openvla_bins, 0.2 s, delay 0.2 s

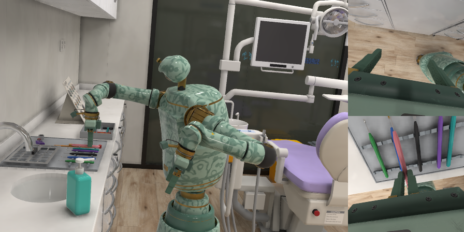R -392 130 1794, -9 98 19, -10 -20 97, 9. L -18 249 1407, -42 89 18, 0 -20 98, 110. Base. Camera 600, 9 -98 -19

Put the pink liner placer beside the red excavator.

130 121 163 129 126 129 0 128 128 128 128 128 128 255 128 128 128
